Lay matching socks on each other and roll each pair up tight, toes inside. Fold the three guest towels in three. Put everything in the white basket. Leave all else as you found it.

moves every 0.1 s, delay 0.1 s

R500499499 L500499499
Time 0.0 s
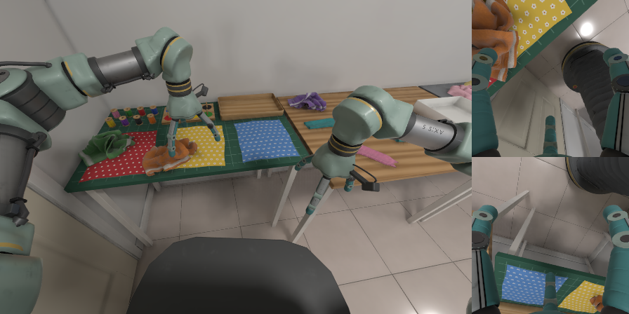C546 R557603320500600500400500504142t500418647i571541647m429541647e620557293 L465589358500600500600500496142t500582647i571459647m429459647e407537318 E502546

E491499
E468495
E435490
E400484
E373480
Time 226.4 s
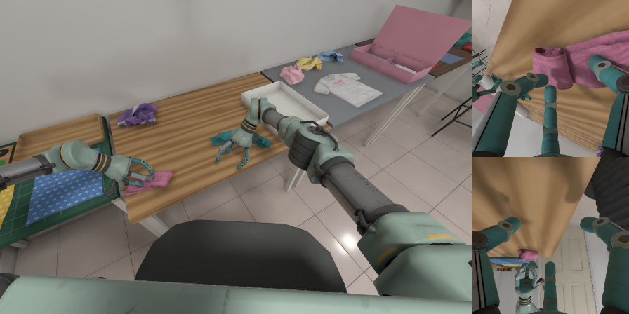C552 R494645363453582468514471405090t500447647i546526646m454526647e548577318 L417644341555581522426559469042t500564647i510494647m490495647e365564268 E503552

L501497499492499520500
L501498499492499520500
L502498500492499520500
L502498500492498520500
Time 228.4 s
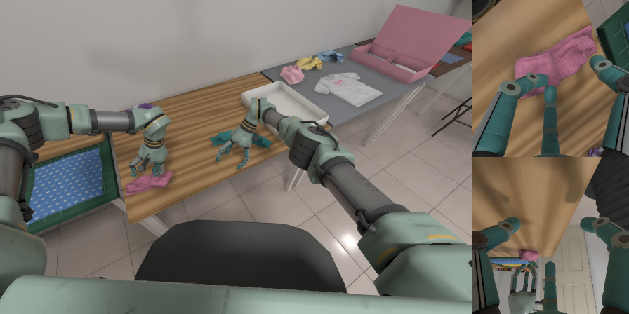C552 R494644363453582468514471405090t500447647i546526646m454526647e548577318 L422641343467593485415464462043t500565647i510494647m490495647e395553310 E503552

L512499504497500508500
L510499503498500506500
hold
hold
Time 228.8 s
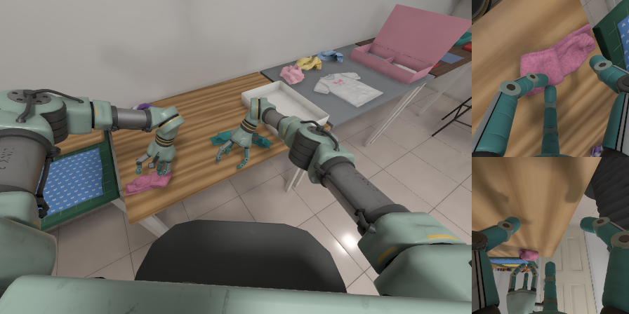C552 R494644363453582468514471405090t500447647i546526646m454526647e547577318 L425641345459589481419454463043t500565647i510494647m490495647e404553315 E503552

hold
hold
L504498498500501501500
L508499497500503501500
L513499497499504502500
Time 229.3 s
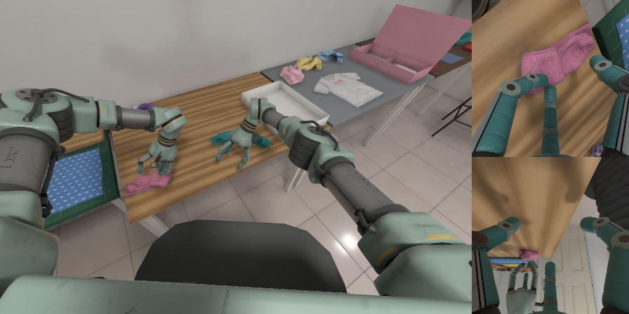C552 R494644363453582468514471405090t500447647i546526646m454526647e547577318 L426641345457588480420453464043t500565647i510494647m490495647e406553316 E503552

L516500496499506503500
L518501496499507504500
L519502495499508505500
L519503495499508505500
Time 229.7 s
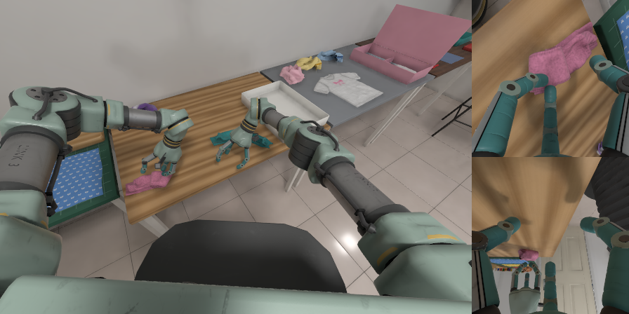C552 R494644363453582468514471405090t500447647i546526646m454526647e547577318 L430642345454587482419450468043t500565647i510494647m490495647e409553318 E503552

L518504495499509505500
L515505496499509505500
L513506496499509505500
L510507496498509505500
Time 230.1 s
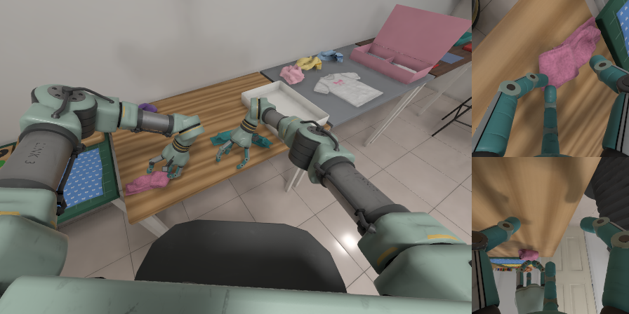C552 R494644363453582468514471405090t500447647i546526646m454526647e547577318 L435643344448584485419446476043t500565647i510494647m490495647e416554321 E503552

L507507497498508505500
L505508497499508505500
L503509498499507505500
L502511497500506505500
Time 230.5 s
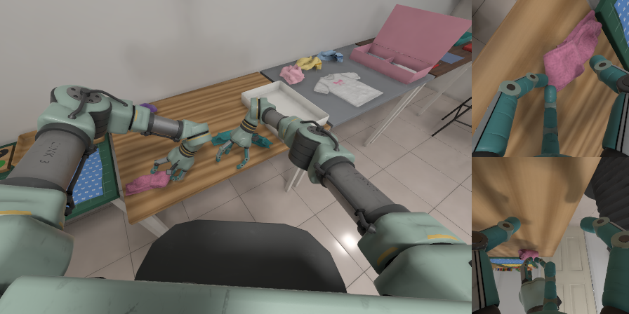C552 R494644363453582468514471405090t500447647i546526646m454526647e547577318 L437646343442581489421441485043t500565647i510494647m490495647e421556323 E503552

L501512498499506506500
L500514497500506506500
L500514497499505505500
L499512497500504504500
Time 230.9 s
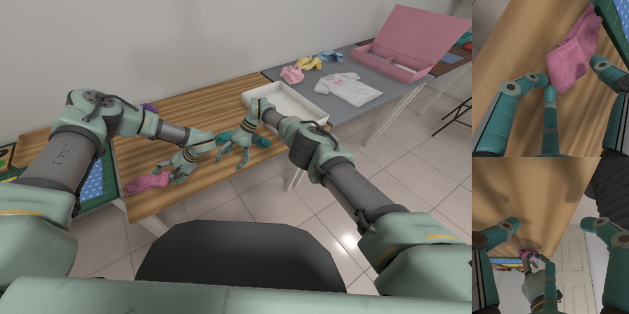C552 R494644363453582468514471405090t500447647i546526646m454526647e547577318 L437650343437577492423437491043t500565647i510494647m490495647e426559324 E503552

L499509498500503503500
L499505498
hold
L500500499500501501500
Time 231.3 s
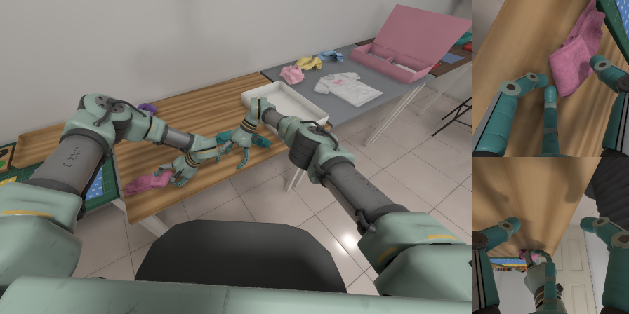C552 R494644362453582468514471405090t500447647i546526646m454526647e547577318 L437653342434575494425434494043t500565647i510494647m490495647e428562324 E503552

hold
hold
hold
L500498499500500499500t500490500i503498500m496498500
